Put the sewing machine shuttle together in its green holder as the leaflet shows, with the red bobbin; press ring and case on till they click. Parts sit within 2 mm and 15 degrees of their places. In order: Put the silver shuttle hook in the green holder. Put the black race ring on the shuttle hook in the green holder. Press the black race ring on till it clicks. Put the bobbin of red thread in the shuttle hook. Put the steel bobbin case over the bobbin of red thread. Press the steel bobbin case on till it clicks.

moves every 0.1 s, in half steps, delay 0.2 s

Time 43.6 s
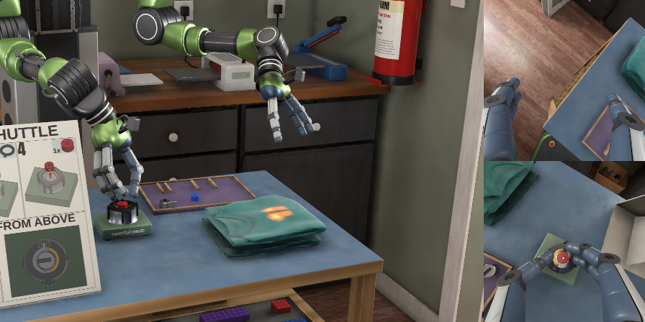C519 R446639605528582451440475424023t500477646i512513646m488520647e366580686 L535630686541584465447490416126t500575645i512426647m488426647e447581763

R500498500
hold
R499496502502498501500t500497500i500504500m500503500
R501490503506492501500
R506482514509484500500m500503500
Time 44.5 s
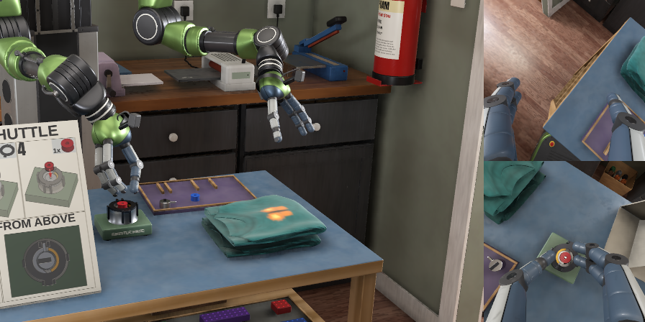C519 R447637607532584456446478419026t500478646i512521647m488521646e367579685 L535630686541584465447490416126t500575645i512426647m488426647e447581763

R561510603503464504500
R556522594506468514500
R546528574512474526500
R534530553515478532500
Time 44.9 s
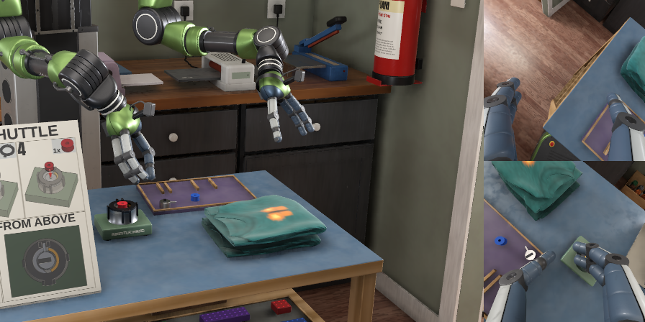C519 R456635620542584465463481409026t500478646i512521647m488521646e367580687 L535630686541584465447490416126t500575645i512426647m488426647e447581763

R523530534517480537500
R515528523519480538500
R513526515519480538500
R508526511522482537500
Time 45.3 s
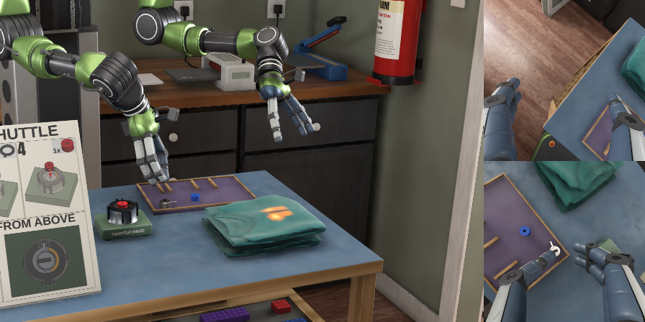C519 R462641631532592477478483404026t500478646i512521647m488521646e375578682 L535630686541584465447490416126t500575645i512426647m488426647e447581763

R507526508522482537500
R505524504521484535500
R504520502519486529500
R501512503514490520500
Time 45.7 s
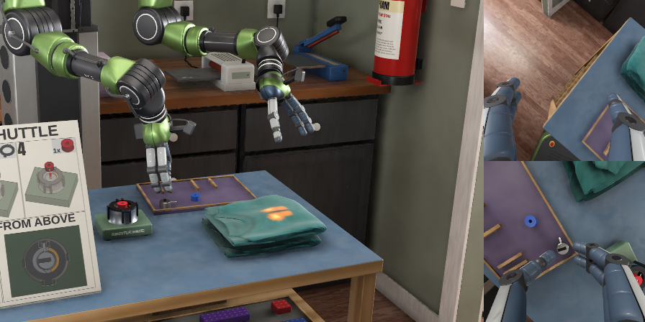C519 R464646633514599490491491401026t500478646i512521647m488521646e388572674 L535630686541584465447490416126t500575645i512426647m488426647e446581763

hold
hold
hold
R497498501
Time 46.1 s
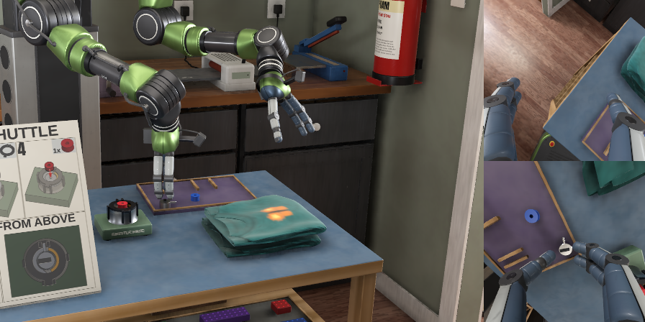C519 R465649633501600499498499400026t500478646i512521647m488521646e398565666 L535630686541584465447490416126t500575645i512426647m488426647e446581763

hold
hold
R496512498
R495522497503500499500
